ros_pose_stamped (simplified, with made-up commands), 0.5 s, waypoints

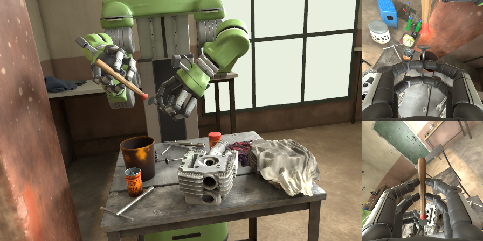R 682 -142 321, 91 31 -26, 5 -73 -68, 7, tips 18 -11 146, 18 12 146, -18 12 145, -18 -12 145. L 623 -48 211, -8 -75 -66, -90 -23 37, 0, tips 19 8 130, 18 -7 131, -18 -8 130, -18 8 130. Base. Camera 1329 -57 398, -95 7 -29, 10 99 -9
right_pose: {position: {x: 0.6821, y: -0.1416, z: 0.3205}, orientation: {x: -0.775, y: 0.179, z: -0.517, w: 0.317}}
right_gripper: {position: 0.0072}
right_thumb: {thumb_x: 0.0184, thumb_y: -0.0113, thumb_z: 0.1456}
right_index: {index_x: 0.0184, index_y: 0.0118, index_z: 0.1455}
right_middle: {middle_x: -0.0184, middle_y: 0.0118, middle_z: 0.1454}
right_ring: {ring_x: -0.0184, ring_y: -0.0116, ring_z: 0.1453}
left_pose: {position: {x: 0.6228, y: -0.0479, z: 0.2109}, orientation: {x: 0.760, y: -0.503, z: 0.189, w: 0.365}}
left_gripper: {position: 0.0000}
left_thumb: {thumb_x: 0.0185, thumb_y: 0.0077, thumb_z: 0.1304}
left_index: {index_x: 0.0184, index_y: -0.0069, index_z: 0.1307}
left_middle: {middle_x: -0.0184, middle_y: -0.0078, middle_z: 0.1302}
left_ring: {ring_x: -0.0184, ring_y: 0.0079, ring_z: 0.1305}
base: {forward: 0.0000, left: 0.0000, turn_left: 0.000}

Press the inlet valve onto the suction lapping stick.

right_pose: {position: {x: 0.6818, y: -0.1491, z: 0.3195}, orientation: {x: -0.774, y: 0.180, z: -0.517, w: 0.319}}
right_gripper: {position: 0.0000}
right_thumb: {thumb_x: 0.0184, thumb_y: 0.0138, thumb_z: 0.1319}
right_index: {index_x: 0.0184, index_y: -0.0261, index_z: 0.1196}
right_middle: {middle_x: -0.0184, middle_y: -0.0234, middle_z: 0.1228}
right_ring: {ring_x: -0.0184, ring_y: 0.0215, ring_z: 0.1262}
left_pose: {position: {x: 0.6224, y: -0.0546, z: 0.2108}, orientation: {x: 0.761, y: -0.504, z: 0.187, w: 0.363}}
left_thumb: {thumb_x: 0.0185, thumb_y: 0.0032, thumb_z: 0.1278}
left_index: {index_x: 0.0184, index_y: 0.0022, index_z: 0.1253}
left_middle: {middle_x: -0.0184, middle_y: 0.0022, middle_z: 0.1244}
left_ring: {ring_x: -0.0184, ring_y: -0.0041, ring_z: 0.1216}
base: {forward: -0.0021, left: 0.0195, turn_left: 0.015}
